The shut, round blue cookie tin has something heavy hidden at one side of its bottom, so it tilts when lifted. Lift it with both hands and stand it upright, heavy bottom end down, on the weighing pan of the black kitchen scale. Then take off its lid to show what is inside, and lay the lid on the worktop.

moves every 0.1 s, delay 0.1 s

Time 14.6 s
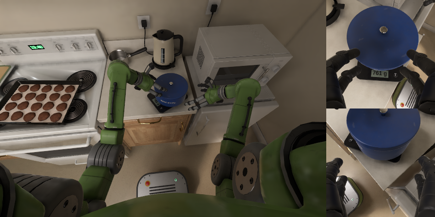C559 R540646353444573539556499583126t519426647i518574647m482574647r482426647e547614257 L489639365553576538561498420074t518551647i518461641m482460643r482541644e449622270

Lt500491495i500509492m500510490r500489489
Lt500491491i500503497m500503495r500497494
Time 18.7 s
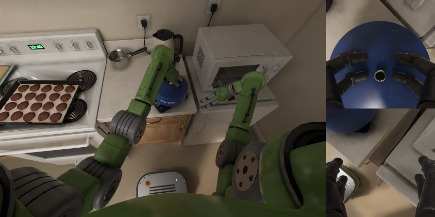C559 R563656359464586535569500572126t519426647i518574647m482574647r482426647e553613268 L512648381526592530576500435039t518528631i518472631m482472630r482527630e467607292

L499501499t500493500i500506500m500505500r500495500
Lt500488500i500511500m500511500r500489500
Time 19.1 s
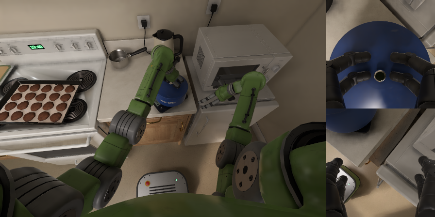C559 R563656359464586535569500572126t519426647i518574647m482574647r482426647e553613268 L512648381525592530576500435020t518517631i518481631m482481630r482519630e467607292

Li500505500m500505500r500495500
Lt500507499i500502499m500501499r500499499
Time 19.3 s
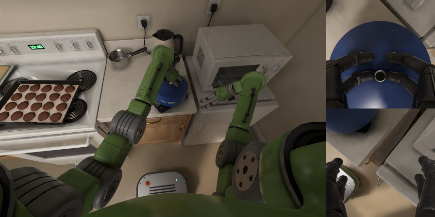C559 R563656359464586535569500572126t519426647i518574647m482574647r482426647e553613268 L512648381525592530576500435014t518514631i518483631m482483631r482517631e467607292

Lt500504497i500508496m500507496r500493496
Lt500498496i500513493m500513493r500487493
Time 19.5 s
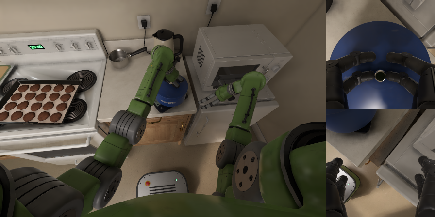C559 R563656359464586535569500572126t519426647i518574647m482574647r482426647e553613268 L512648381525592530576500435016t518519630i518486629m482483630r482516630e467607292

Lt500491495i500515491m500517491r500483491
Lt500493497i500510494r500484491
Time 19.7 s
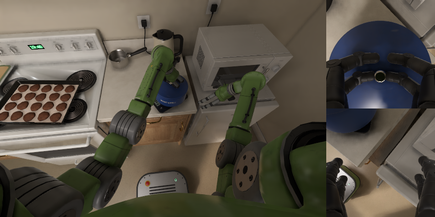C559 R563656359464587535569500572126t519426647i518574647m482574647r482426647e553613268 L511648381525592530576500435002t518514627i518496624m482485629r482515629e467607292

Lt500497499i500504498r500485492
Lt500502501i500498502m500512494r500488494
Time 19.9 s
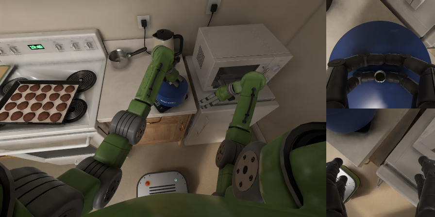C559 R563656359464587535569500572126t519426647i518574647m482574647r482426647e553613268 L511648381525592530576500435000t518512626i518498623m482485629r482515629e467607292

Lt500506503i500493505m500506498r500494498
Lt500509503i500488506m500501500r500500501
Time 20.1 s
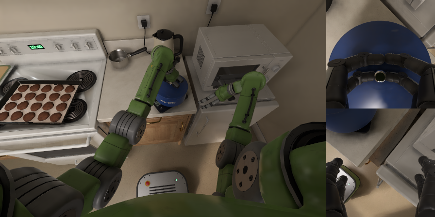C559 R563656359464587535569500572126t519426647i518574647m482574647r482426647e553613268 L512648381525592530576500435002t518514627i518496625m482485629r482515629e467607292

L499496499t500504502i500494503m500505498r500496498
L499492499t500498499i500502499m500509496r500491496
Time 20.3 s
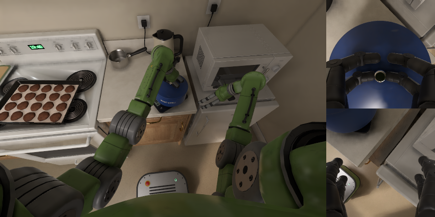C559 R563656359464586535569500572126t519426647i518574647m482574647r482426647e553613268 L511648381525592530576500435014t518519629i518489628m482484630r482516630e467607292

L499487499t500495498i500507496m500511494r500489494
L499483498t500496498m500512494r500488494
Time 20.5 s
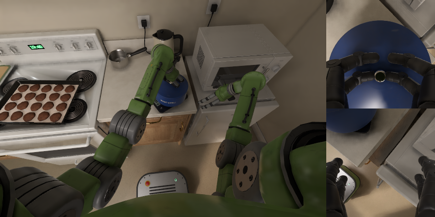C559 R563656359464587535569500572126t519426647i518574647m482574647r482426647e553613268 L511646381526592530576500435007t518516628i518493627m482484630r482515630e467606292

L499479498
L499474499i500501500
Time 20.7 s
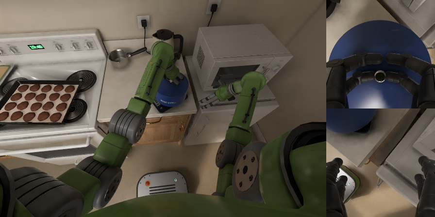C559 R563656359464587535569500572126t519426647i518574647m482574647r482426647e553613268 L511641381526592530576500435003t518514627i518496625m482484629r482515629e468604292

L499478499m500511494r500489494
L499489499t500501501i500499501m500510495r500490495
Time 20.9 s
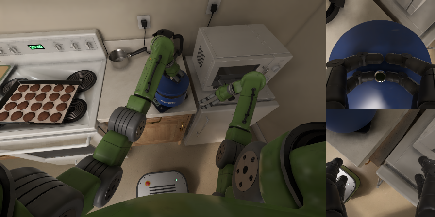C559 R563656359464586535569500572126t519426647i518574647m482574647r482426647e553613268 L511636381526592530576500435002t518514627i518496625m482485629r482515629e468601293

L499497498i500498501
Lm500509496r500491496
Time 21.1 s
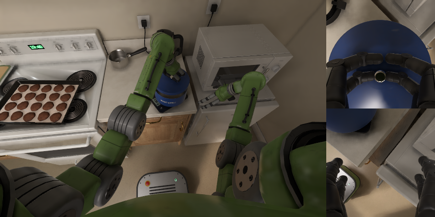C559 R563656359464587535569500572126t519426647i518574647m482574647r482426647e553613268 L511636381526592530576500435004t518515628i518495626m482484629r482515629e468601293

Lt500501500i500498501m500508496r500492496
Lt500501500
hold
L498498499
L497498499
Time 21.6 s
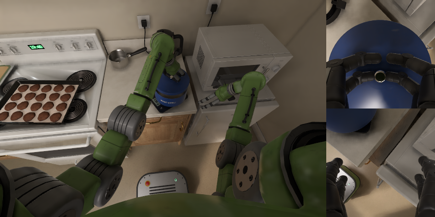C559 R563656359464586535569500572126t519426647i518574647m482574647r482426647e553613268 L511636381526592530576500435006t518516628i518493626m482484629r482515629e468601293

Lm500509496r500491496
Li500501500
